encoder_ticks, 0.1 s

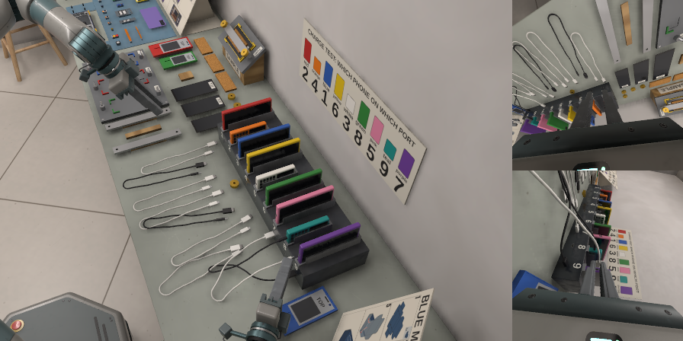R joints 56 57 -89 79 -143 -38 -58, 733 -296 108, 67 74 0, 0 0 100, 11. L joints 90 62 -91 131 -117 71 -121, 585 266 211, 51 -14 -85, 25 97 0, 24. Torso joints 742. Base. Camera 435 -800 1122, 26 60 -75, 92 -40 0
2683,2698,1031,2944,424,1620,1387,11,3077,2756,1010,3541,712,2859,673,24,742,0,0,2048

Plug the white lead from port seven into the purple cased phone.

2684,2696,1031,2942,424,1623,1389,0,3077,2756,1010,3541,712,2858,673,24,742,0,0,2048
